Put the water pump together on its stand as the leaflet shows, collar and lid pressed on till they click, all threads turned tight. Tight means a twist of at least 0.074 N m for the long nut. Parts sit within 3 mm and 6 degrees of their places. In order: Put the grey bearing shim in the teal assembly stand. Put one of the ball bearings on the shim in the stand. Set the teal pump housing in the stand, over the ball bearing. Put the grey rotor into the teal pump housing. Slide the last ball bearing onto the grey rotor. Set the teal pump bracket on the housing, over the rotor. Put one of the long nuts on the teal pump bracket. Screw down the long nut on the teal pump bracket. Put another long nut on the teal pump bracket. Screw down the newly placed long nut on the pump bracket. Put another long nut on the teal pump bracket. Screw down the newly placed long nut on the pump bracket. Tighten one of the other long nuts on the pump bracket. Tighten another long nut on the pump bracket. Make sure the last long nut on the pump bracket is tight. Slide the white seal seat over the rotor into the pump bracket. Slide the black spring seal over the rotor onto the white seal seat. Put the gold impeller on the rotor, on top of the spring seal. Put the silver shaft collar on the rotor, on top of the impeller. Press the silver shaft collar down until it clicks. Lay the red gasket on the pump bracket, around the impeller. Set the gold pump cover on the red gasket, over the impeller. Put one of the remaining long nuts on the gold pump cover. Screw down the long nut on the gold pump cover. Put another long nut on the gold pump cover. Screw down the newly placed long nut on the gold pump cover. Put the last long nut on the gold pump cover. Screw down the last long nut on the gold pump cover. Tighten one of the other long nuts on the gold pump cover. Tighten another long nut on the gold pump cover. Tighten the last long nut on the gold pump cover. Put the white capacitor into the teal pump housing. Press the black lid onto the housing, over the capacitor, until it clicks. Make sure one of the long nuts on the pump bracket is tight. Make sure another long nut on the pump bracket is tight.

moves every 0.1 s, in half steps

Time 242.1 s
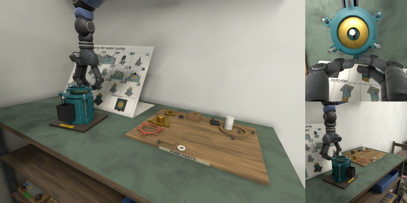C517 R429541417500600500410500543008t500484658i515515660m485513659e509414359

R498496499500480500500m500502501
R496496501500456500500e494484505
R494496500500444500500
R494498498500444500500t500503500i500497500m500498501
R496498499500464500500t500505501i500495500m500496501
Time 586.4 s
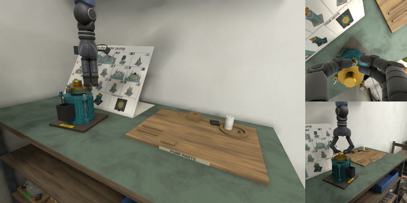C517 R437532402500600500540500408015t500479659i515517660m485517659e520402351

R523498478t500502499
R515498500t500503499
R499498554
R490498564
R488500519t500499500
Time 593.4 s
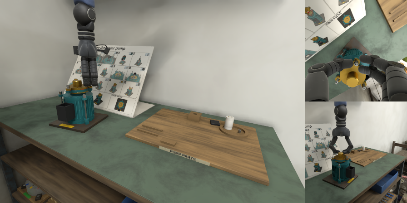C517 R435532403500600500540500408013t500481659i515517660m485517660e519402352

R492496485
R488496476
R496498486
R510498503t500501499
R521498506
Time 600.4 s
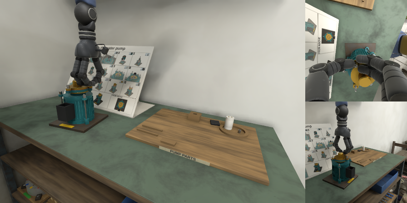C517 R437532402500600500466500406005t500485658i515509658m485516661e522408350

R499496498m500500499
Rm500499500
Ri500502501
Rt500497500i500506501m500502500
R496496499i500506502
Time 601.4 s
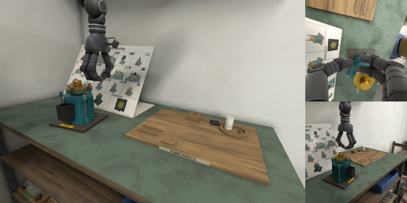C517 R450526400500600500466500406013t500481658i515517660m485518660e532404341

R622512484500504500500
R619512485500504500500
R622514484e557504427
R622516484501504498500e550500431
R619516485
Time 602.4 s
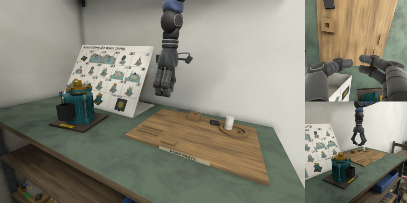C517 R518537392500600500460500408014t500481659i515517660m485518660e558405303

R621516486501504498500
R620524481501504498500
R620518483502504499500
R620522483
R617522485501504498500e505508485
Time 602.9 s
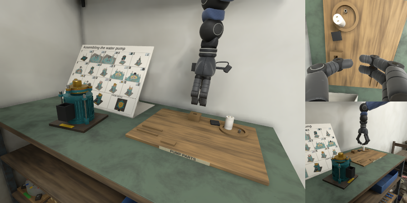C517 R551543388499600500457500410014t500481659i515517660m485518660e563407292

R620522483
R617524485501504498500
R611532483
R603546484501502498500
R574554489
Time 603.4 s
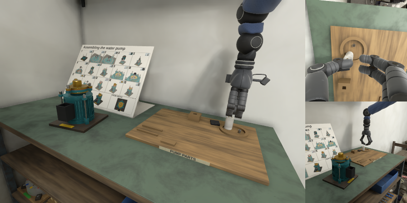C517 R583553384499600500454499411014t500481659i515517660m485518660e563412291

R533554493501502496500e486532527
R505540497
hold
hold
R497496497
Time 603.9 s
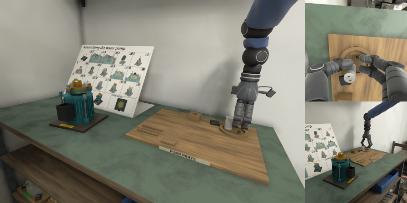C517 R588562383500600500454500411014t500481659i515517660m485518660e562416294

hold
hold
hold
R496494501
hold
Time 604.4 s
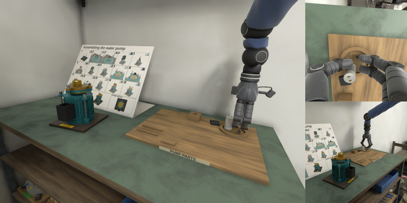C517 R588562383500600500454500411014t500481659i515517660m485518660e562416294

hold
hold
R497514497500524500500
R497532497500546500500
R497534497500534500500
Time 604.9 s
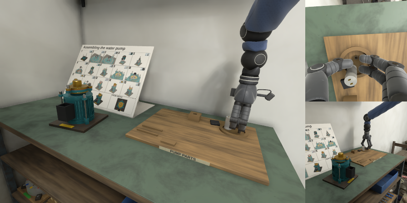C517 R588565383500600500439500421014t500481659i515517660m485518660e561419295

R496524499t500505500i500496500m500496500
R496512499502502501500t500506500i500495500m500495500
Ri500495500m500495500
R497502495500500500500t500504500i500495500m500495500
Rt500504500i500495500m500495500
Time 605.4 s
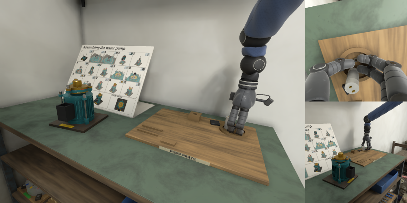C517 R588569383500600501435501424004t500485659i515512660m485512660e560421295

Rt500500499i500499500m500495500
Rt500501498i500498498m500500499
Rt500502498m500500499
Rm500501499
R497498497i500497499m500499499
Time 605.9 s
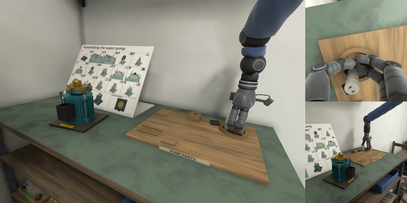C517 R588569383500600500435500424002t500486658i515512660m485509659e560421295

R497492497
R499482498
R499472498
R497466497m500501501
R496466499
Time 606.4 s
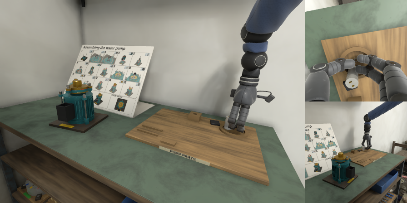C517 R588564383500600500435500424001t500486658i515512660m485509659e561419293

R498476499i500497499
hold
hold
R489466501
R472434502500498500500
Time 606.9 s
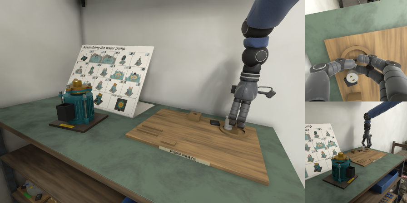C517 R587562383500600500435500424002t500486658i515512660m485509660e562417292

R436426506500496500500e506464493
R397440511498492499500
R374452517498490499500
R368462517498490501500
R367464519499492502500e491490531
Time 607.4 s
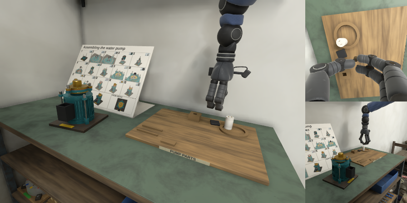C517 R561545387500600501440501420002t500486658i515511660m485509660e564409290

R367466519499492502500m500499500
R368466517499490502500
R368466517499490502500
R366468517498490501500i500497499e476490551
R365468518498490501500e471488562
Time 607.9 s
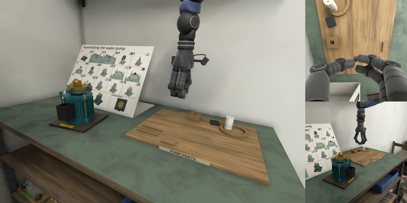C517 R529537392500600501447501415001t500486658i515511660m485509660e560406300

R365468518499490502500
R366470517499490502500
R368468517500490500500t500502500
R370470518500490500500e457494575
R368470517499492502500e452490578
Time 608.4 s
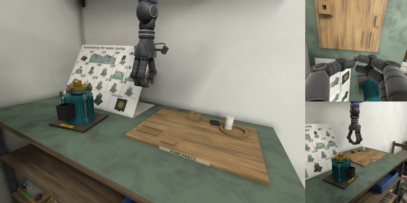C517 R494530397500600501455501411001t500486659i515511660m485508660e550404318

R368470517498492501500e446494578
R368470517500490500500e443492579
R366474517500490500500
R366470517499490502500
R366474517499490502500
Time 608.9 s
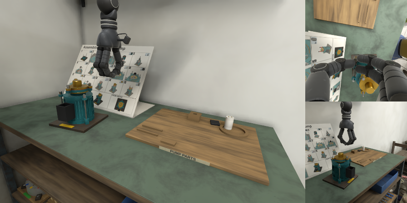C517 R454522403500600500464500407001t500486659i515511661m485508660e533402339

R366480517500490500500
R368486517500490500500
R370502516499490502500
R379518514499492502500
R414532510500494500500
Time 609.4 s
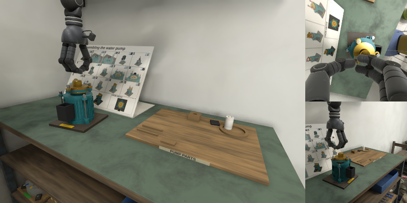C517 R420521408500600500472500404001t500486659i515511661m485508660e510405359

R448536506e446474536
R479522502
hold
hold
R501496498
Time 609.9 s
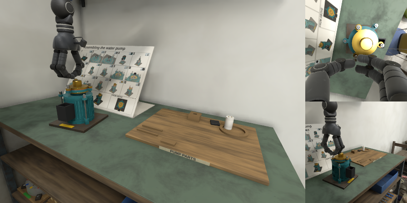C517 R413526409500600500473500404001t500486659i515511661m485508660e502401364

hold
hold
R494502498
R494508498
R494508498
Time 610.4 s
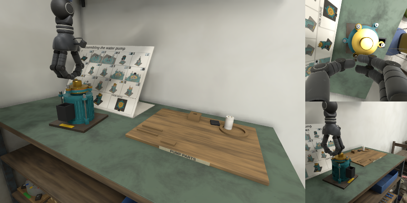C517 R412528409500600500473500404001t500486659i515511661m485508660e502402364

R496504499
R497500497
hold
R499498496
R501500498
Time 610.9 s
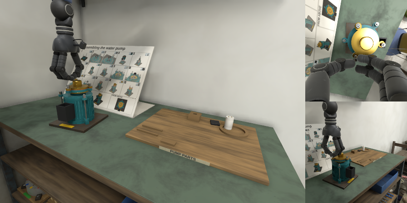C517 R412528409500600500473500404001t500486659i515511660m485508660e502403364

hold
R500500500
hold
R498502499
R496502499
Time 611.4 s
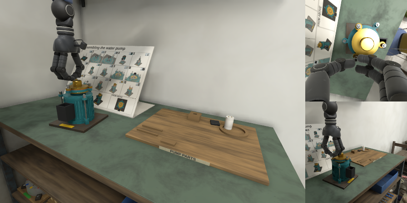C517 R413529409500600500473500404001t500486659i515512661m485508660e502403364

R497502497
R497504497
R497506497
R497506497
R498506499500504500500
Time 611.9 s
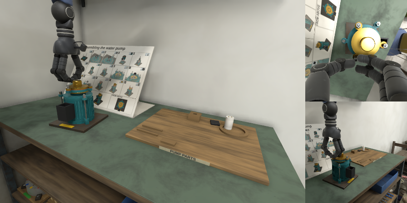C517 R413531409500600500473500404001t500486659i515511661m485508660e501405364

R500502500500534500500
R502500501500566500500
R501500502501586498500
R504500501501594498500e506526495
R502498501500598500500
